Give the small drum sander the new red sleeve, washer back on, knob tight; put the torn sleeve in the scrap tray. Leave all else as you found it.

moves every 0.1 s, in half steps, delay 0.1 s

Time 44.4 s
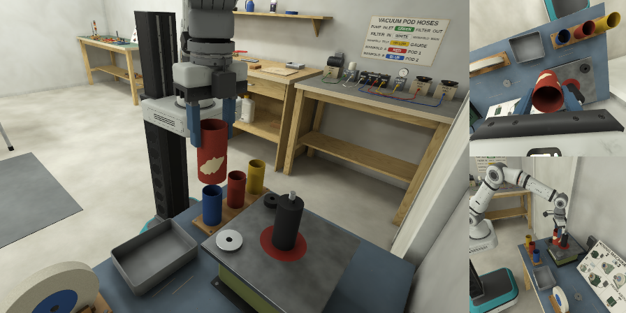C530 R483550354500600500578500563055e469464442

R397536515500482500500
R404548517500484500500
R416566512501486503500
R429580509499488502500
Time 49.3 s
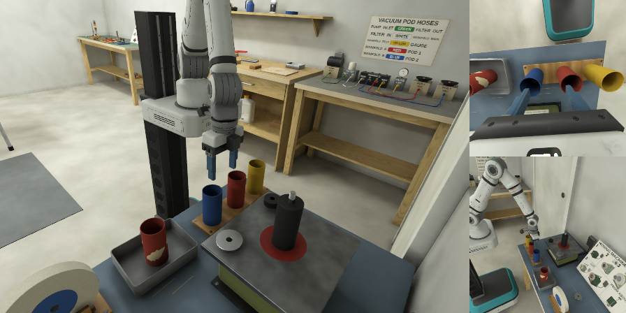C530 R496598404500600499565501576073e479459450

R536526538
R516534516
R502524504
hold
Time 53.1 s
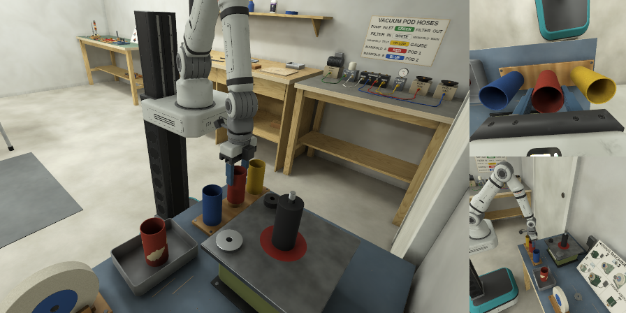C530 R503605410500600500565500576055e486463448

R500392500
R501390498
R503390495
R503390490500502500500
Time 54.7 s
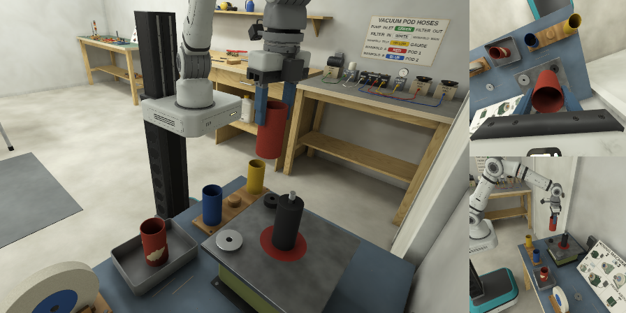C530 R520547366500600501586500551055e484462448

R538502402498520499500
R535508411500518500500
R525526436498512499500
R514542464498508499500
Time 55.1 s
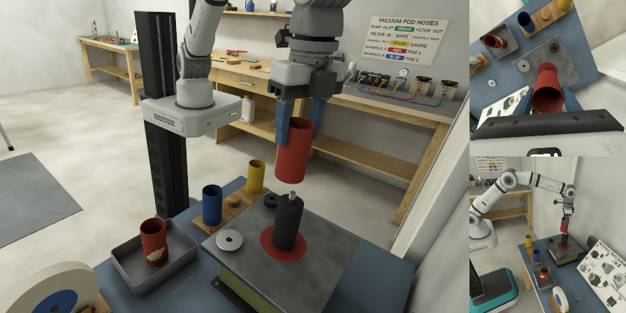C530 R527549348500600501591500541055e490477433

R504546489
R500538496
R500524500
hold
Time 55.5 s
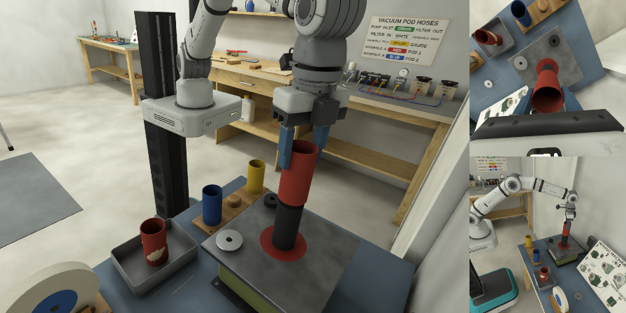C530 R527557347500600500592500539055e491480431

R499500502
hold
hold
R500500500
R500502500
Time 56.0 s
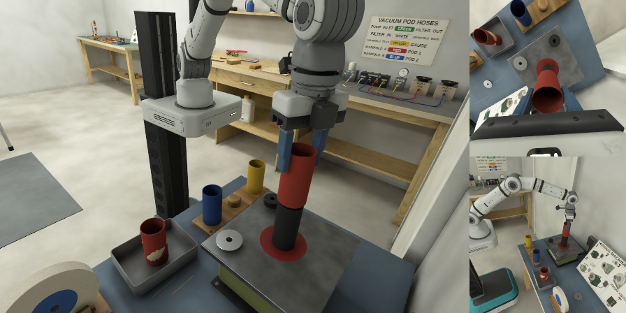C530 R527557347500600500592500539055e491480431

R498506499
R498508499
R500508500
R500508500
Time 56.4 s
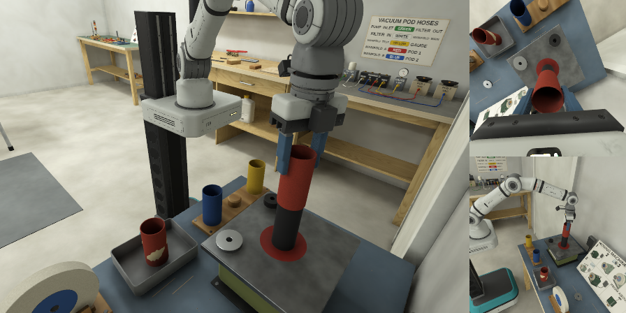C530 R527559346500600500592500539055e491480430

R500508500
R499508502
hold
hold
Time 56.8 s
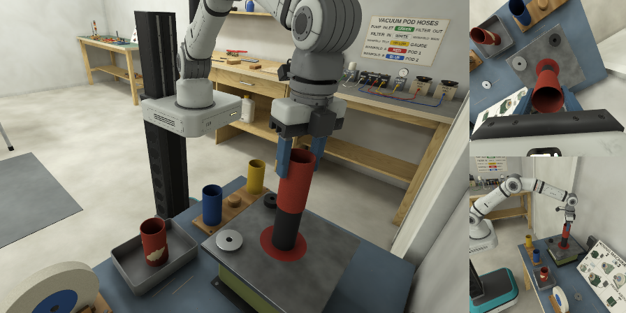C530 R527560347500600500592500539055e491481430

hold
R500518500
R500538500
R500556500
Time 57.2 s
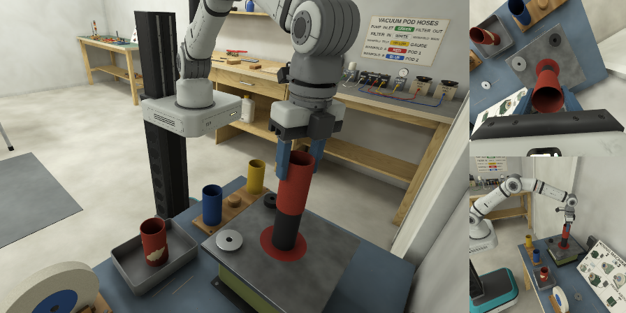C530 R527564347500600500592500539055e491482430

R500562500
R500568500
R500564500
R500558500
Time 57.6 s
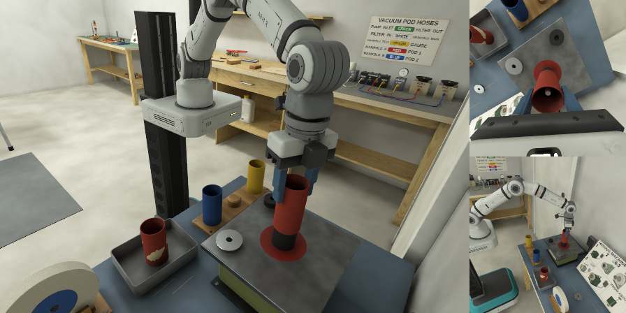C530 R527578347500600500592500539055e493486427

R500548500
R500538500
R500528500
R498514499
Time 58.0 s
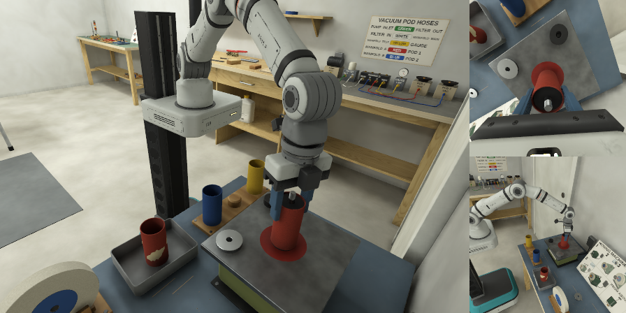C530 R527586347500600500592500539055e494489425

hold
hold
R499502502500500500521
hold
hold
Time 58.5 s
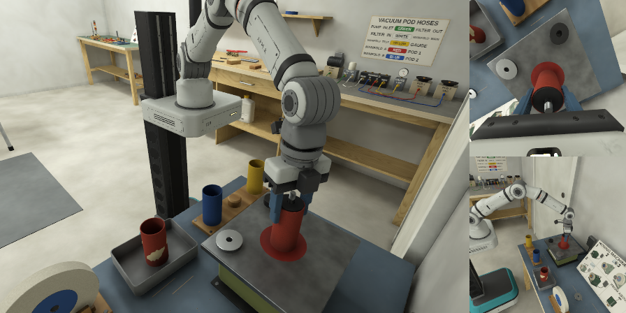C530 R527586347500600500592500539055e493489425

R500498500
R500474500
R500450500
R500426500
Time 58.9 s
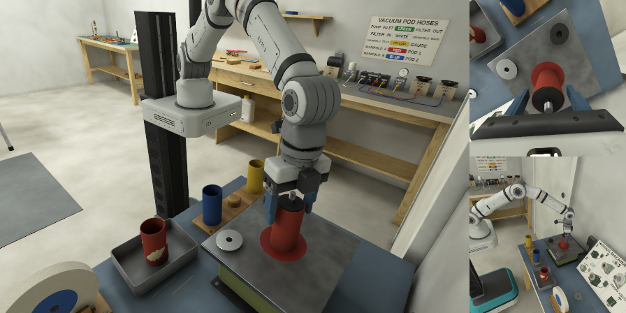C530 R527584347500600500592500539076e493487426

R493418500
R468428499500506500500
R437450497500510500500
R410476495502514501500
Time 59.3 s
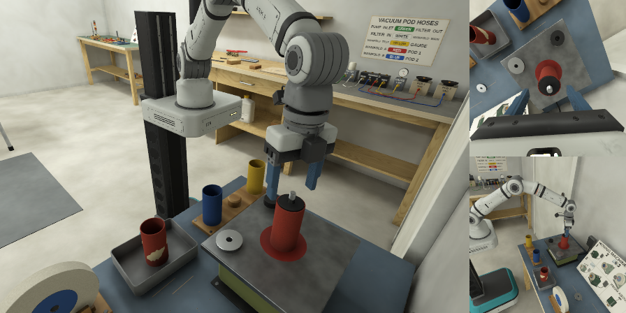C530 R525570347500600500593500538076e491482429

R398500495502518501500
R403534495500518500500
R418560497500514500500
R448588497499508502500
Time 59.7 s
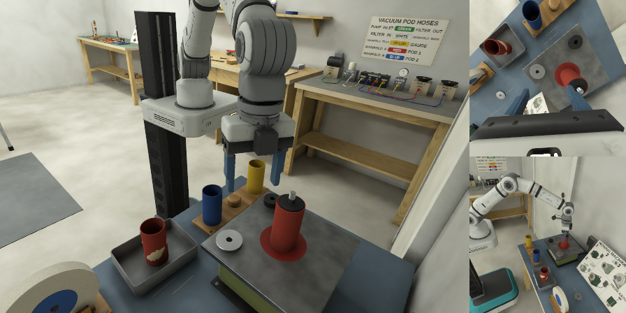C530 R503571345501600500597499526076e480478428

R476602497
R494608499
R498600499500500500500
R500576500
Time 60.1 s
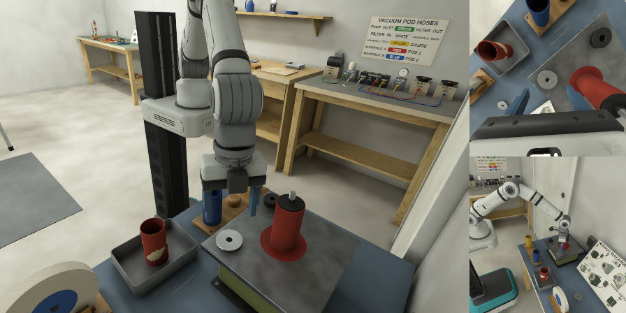C530 R498592345500600500597500524076e480486422

R500548500
R502520501
R499506502
hold
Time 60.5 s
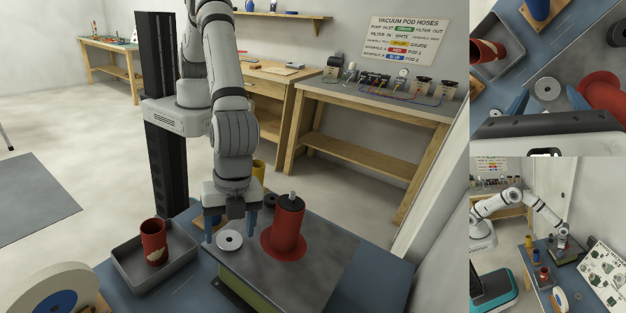C530 R498601345500600500597500524076e480490420

hold
hold
R500502500
R500504500
R500506500
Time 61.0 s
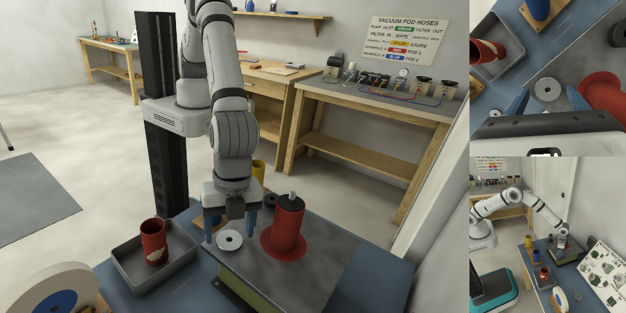C530 R498602345500600500597500524076e480490420

R500508500
R500510500
R500510500
R500508500
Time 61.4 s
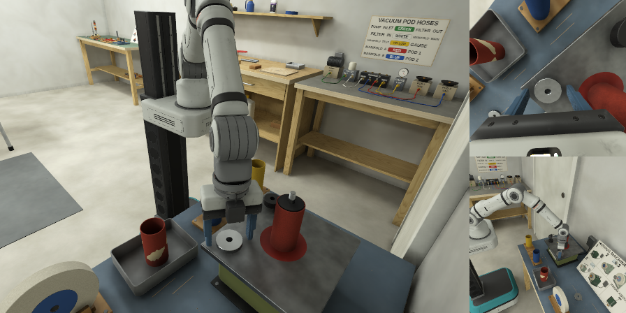C530 R498604345500600500597500524076e480491419

R500508500
hold
hold
hold
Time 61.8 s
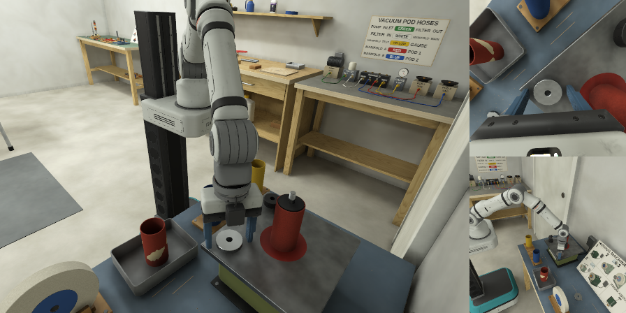C530 R498605345500600500597500524076e480491419

R500500500500500500460
R500500500500500500460
R500500500500500500460
R500498500500500500460
R500498500500500500460
R500500500500500500460
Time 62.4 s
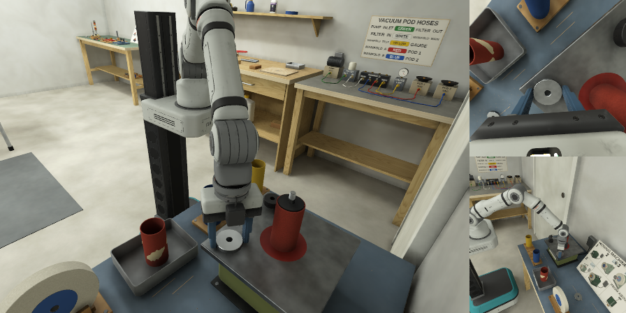C530 R498605345500600500597500524056e481492419

R499496502500500500490
R499478502500500500490
R500452500500500500490
R500422500500502500500
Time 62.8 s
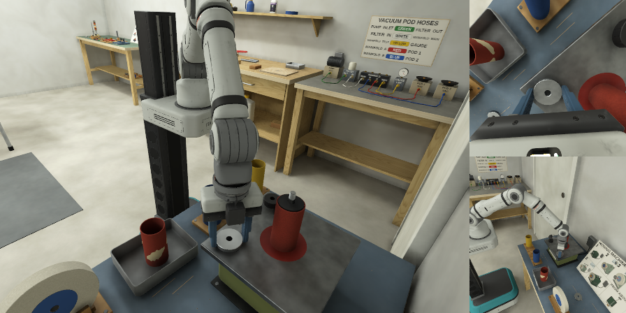C530 R498602345500600500597500524056e480489421

R500402500
R500390500
R506390501500502500500
R526400504500504500500
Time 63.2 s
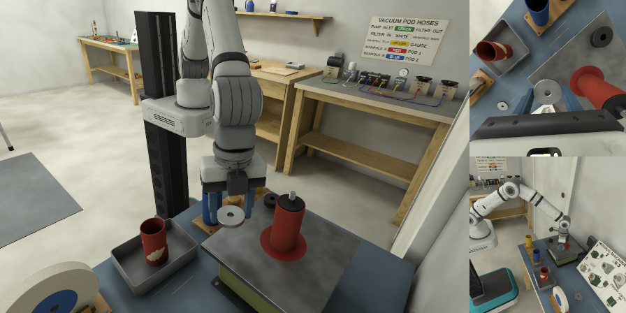C530 R498582345500600500597500523056e479480427

R552414503500506500500
R581446504502506501500
R598476503502508501500
R602498505501508498500
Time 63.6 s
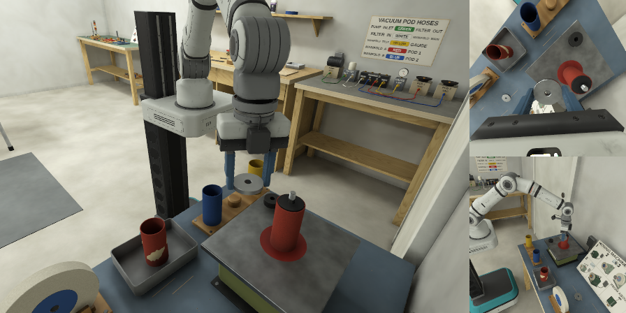C530 R511567346499600500598501518056e485479430

R590504505499508497500
R560516506
R529524501500504500500
R510520499500504500500
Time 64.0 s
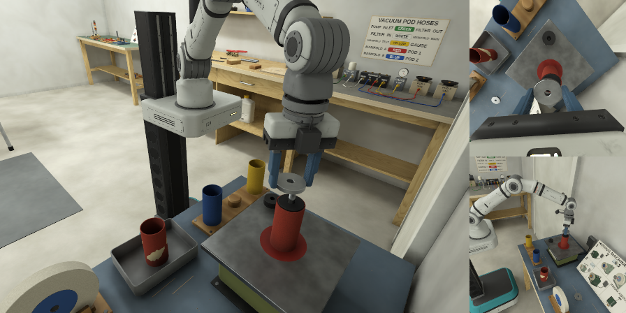C530 R527569347500600500599500514056e492483429

hold
hold
hold
hold
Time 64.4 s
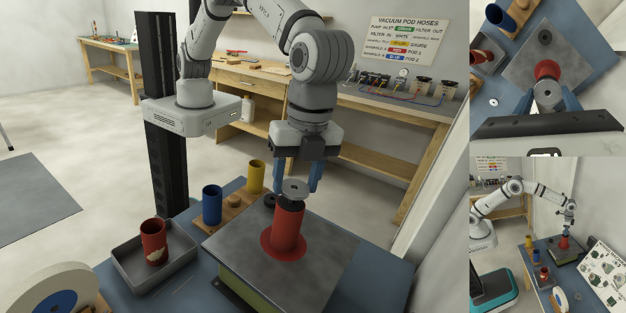C530 R527570347500600500599500512056e492484428

R499502502
R499504502500498500500
R499506502500488500500
R500508500500476500500
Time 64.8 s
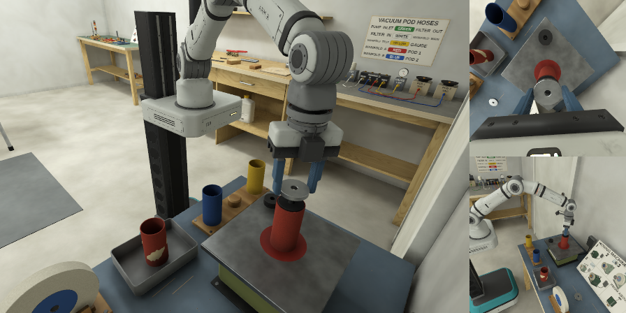C530 R527571347500600500599500515056e492484428

R500510500500470500500
R500510500500468500500
R499510502500468500500
R499510502500468500500
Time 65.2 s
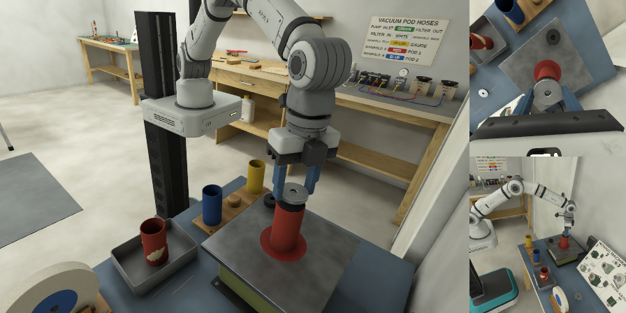C530 R527574347500600500593500537056e492484428

R498510499500468500500
R498510499500470500500
R500510500500470500500
R499510502500468500500
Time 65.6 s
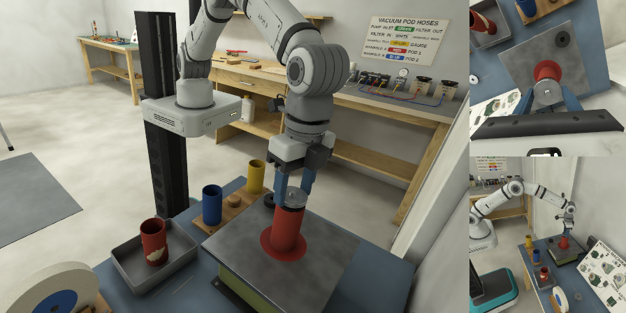C530 R527575347500600500582500557056e492485427

R500514500500468500500
R500510500500472500500
R500504500499482502500
hold
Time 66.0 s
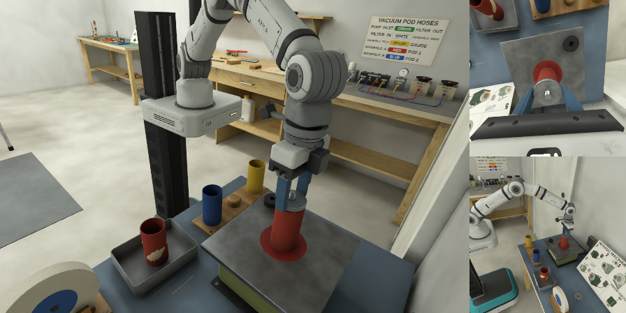C530 R527577347500600500570500572056e493486427

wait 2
R500502500500500500512
hold
R500502500500502500500
R500498500
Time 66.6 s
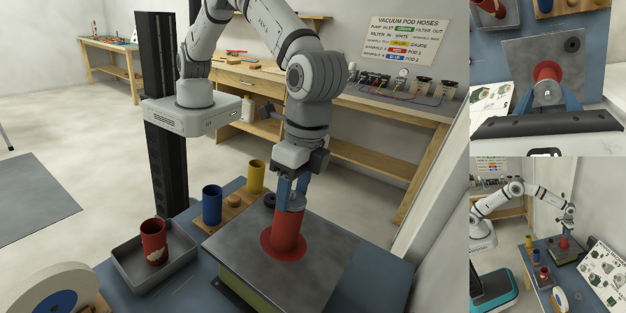C530 R527577347500600500569500572062e493486427

R500476500
R500454504
R497446528500508500500
R495454555500518500500
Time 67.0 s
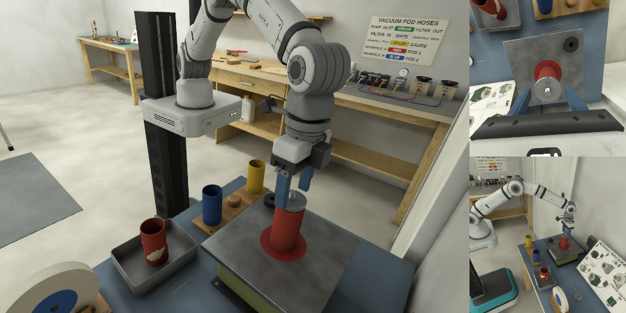C530 R527572347500600500570500571068e492482430

R491470581500526500500
R489492596500532500500
R491522597501532498500
R492546586501530498500
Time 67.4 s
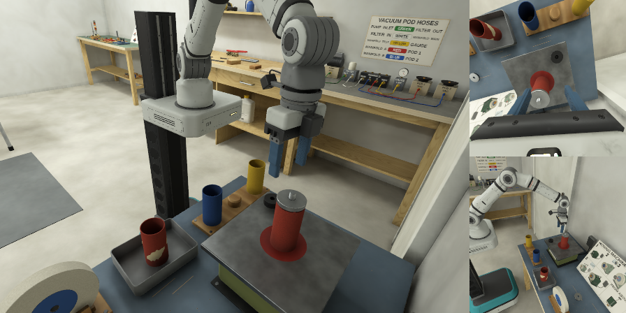C530 R525567364500600499583501556068e489468442

R494572560502520501500
R497590533502512501500
R499600513
R500594504
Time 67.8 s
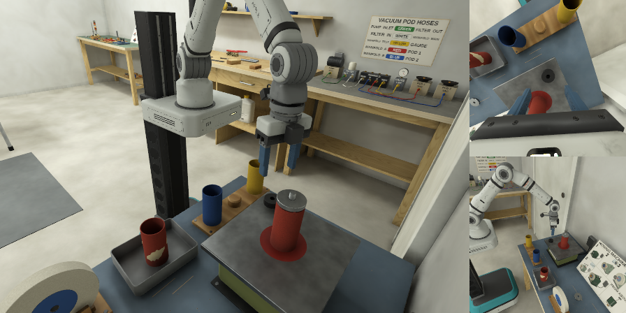C530 R525583375500600500589500545068e491470441

R500572500
R500546500
R500522500
hold
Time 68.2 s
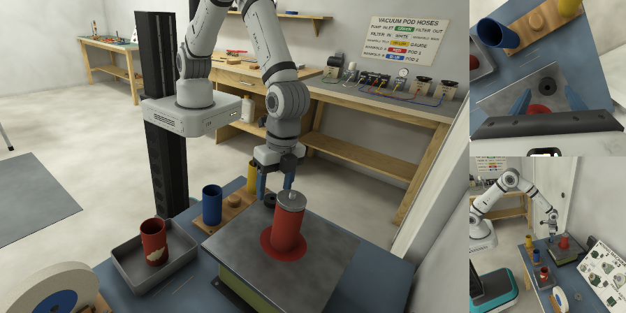C530 R525597375500600500589500545068e494475437

hold
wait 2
R500502500
R500506500
R500510500
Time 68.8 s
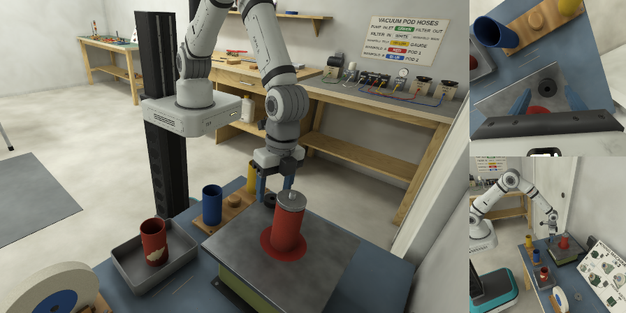C530 R525598376500600500589500545068e494475436

R500510500
R500510500
R500510500
R500510500
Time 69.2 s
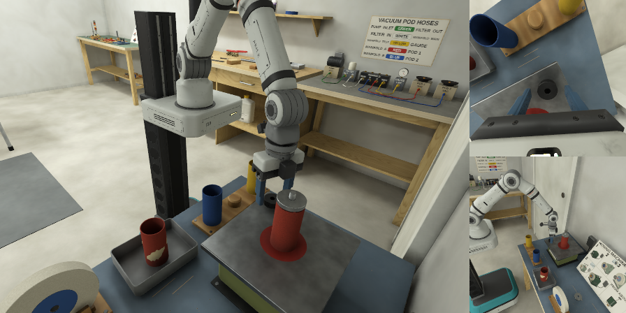C530 R525600375500600500589500545068e494477436

R498512499
R497512501
R499512502
R500510500
